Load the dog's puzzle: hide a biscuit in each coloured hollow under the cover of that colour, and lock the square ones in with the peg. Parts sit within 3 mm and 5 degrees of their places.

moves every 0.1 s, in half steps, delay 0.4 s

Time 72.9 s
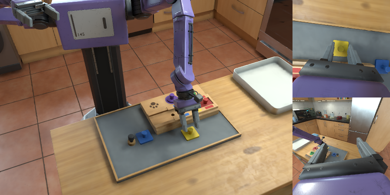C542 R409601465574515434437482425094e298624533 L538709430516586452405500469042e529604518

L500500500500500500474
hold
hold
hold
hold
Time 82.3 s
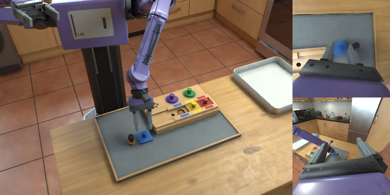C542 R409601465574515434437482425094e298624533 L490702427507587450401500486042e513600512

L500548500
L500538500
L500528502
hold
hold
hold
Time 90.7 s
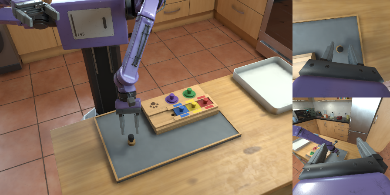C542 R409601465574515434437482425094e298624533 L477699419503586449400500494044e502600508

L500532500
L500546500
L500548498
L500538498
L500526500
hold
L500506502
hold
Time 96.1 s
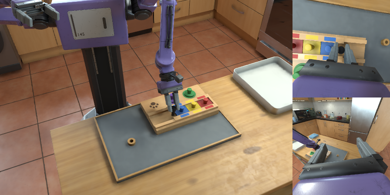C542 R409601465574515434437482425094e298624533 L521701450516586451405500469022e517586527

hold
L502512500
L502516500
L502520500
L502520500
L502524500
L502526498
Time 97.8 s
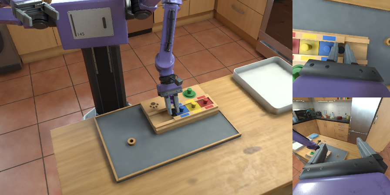C542 R409600466574515434437481425094e298624533 L521705450516585450405500469022e522590526

L502498500e480490496
Le482492496
hold
hold
hold
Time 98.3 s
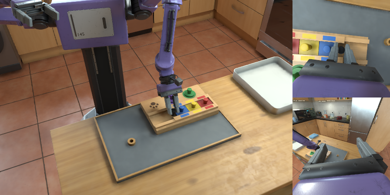C542 R409601465574515434437482425094e298624533 L521705450516585450405500469022e521590526

L502498502500500498510
L502500502500500498507
hold
hold
hold
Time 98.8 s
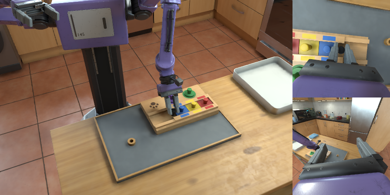C542 R409601465574515434437482425094e298624533 L521705450515586451405499469022e519589525

hold
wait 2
L500484500
L500462500
L498426500498504500500e455450535
L495396503496508499500e479444567
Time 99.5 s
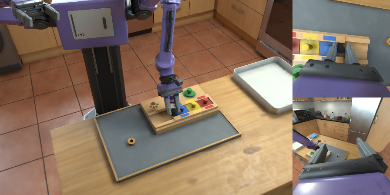C542 R409601465574515434437482425094e298624533 L522705451516586451405500469029e519589525

L490372508494516501500e524450602
L484366515494524501531e562466625
L483388519494524501500e567482613
L482416518496522499500
L482442518498516500500e554508570
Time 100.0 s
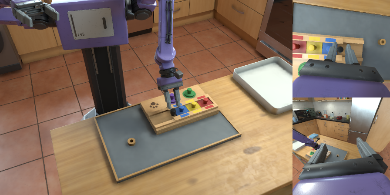C542 R409601465574515434437482425094e298624533 L521694451515585449404500472029e514583530

L482452516498514500500e602550568
L480456516498514500500e655612568
L481446520494514501500e683674570
L476426534492518500500e670712567
L463410555490522500500e628710561
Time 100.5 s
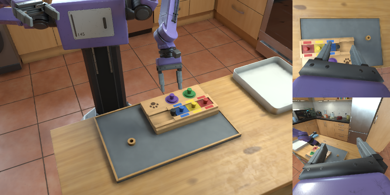C542 R409601465574515434437482425094e298624533 L518675454508583445401500485060e524579549

L446410578490524500500e585688552
L437426590492522498500e551648538
L440458585494514499500e527604525
L454484570498508500500e513568513
L470502542
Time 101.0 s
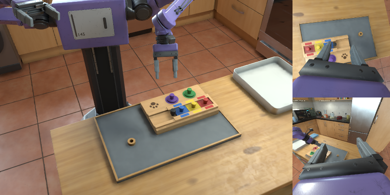C542 R410601465574515434437481425094e298624533 L512662460501581441400499498060e554608563

hold
hold
hold
hold
hold
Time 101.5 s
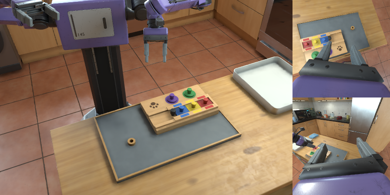C542 R410601465574515434437481425094e298624533 L503655474496579438400500506060e561629568

hold
hold
hold
hold
hold
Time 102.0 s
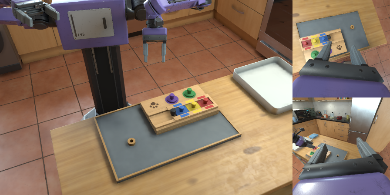C542 R410601465574515434437481425094e298624533 L502655474496579439400500506060e561629568

hold
hold
hold
hold
hold
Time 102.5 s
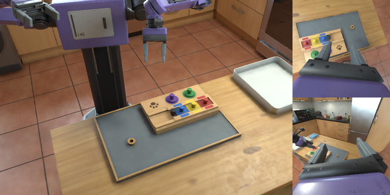C542 R409601465574515434437482425094e298624533 L502656474496579439400500506060e561629568

done
